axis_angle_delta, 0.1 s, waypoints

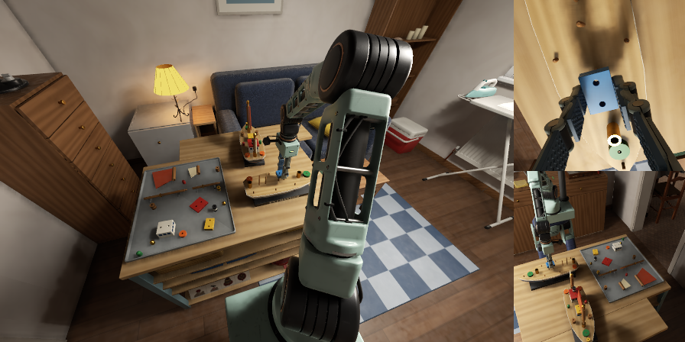R 511 -154 966, 0 1 -100, 100 -1 0, 35. Base. Head -16 45. Camera -2 113 1533, 68 -19 -71, -27 -96 0

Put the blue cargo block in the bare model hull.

position: 0.0 0.0 -0.7; rotation: 0.55 0.74 -0.40 0.1; gripper: 0.0
base: 0.0 0.0 0.0
head: 0.5 -0.3
